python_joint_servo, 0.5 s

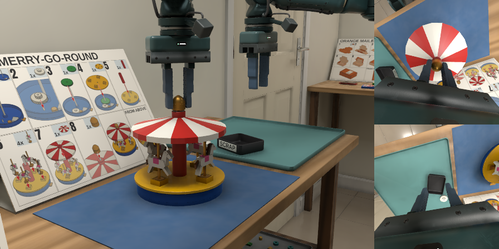R joints 87 51 -84 98 -91 95 -134, 479 -255 182, -1 0 -100, 0 100 0, 44. L joints 99 15 -102 80 100 -82 28, 503 31 174, 0 1 -100, 59 81 1, 25. Torso joints 403. Base. Camera 56 610 293, 58 -79 -22, -81 -59 -1
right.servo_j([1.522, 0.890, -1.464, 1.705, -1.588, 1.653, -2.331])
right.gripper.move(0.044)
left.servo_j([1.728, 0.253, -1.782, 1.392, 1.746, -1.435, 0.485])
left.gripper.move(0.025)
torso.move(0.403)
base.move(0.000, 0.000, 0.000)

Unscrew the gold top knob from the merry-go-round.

left.servo_j([1.775, 0.240, -1.857, 1.398, 1.807, -1.380, 1.551])
left.gripper.move(0.000)
